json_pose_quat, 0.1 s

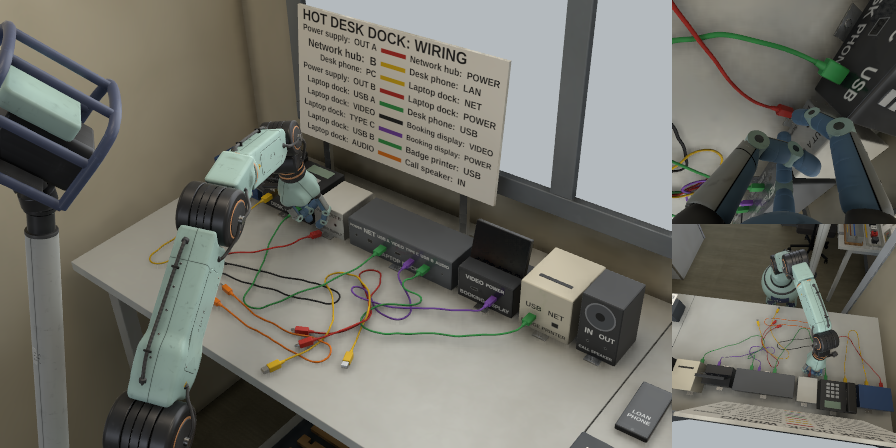R 624 233 51, 23 -2 -97, 97 -9 23, 29, tips 0 29 102, 17 9 147, -17 10 146. Base. Camera -495 -911 1179, 59 56 -58, 65 -75 -7
{"arm": {"position": [0.624, 0.233, 0.051], "rotation": [0.085, 0.735, 0.668, 0.079], "gripper": 0.029, "thumb": [0.000, 0.029, 0.102], "index": [0.017, 0.009, 0.147], "middle": [-0.017, 0.010, 0.146]}, "base": [0.000, 0.000, 0.000]}

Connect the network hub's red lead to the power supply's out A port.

{"arm": {"position": [0.623, 0.233, 0.045], "rotation": [0.073, 0.744, 0.659, 0.080], "thumb": [0.000, 0.029, 0.103], "index": [0.017, 0.009, 0.148]}}
